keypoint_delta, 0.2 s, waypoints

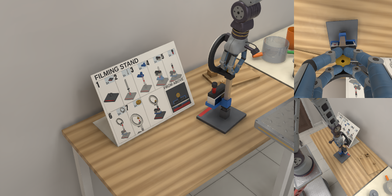R 306 774 1202, -8 99 8, -73 -1 -68, 0, tips 19 -8 145, 18 8 145, -18 8 145, -18 -8 145. Camera 1030, -1 60 80, 100 2 0

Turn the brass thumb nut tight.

R500499500505501491495499509t500506497i500490496m500490495r500510495
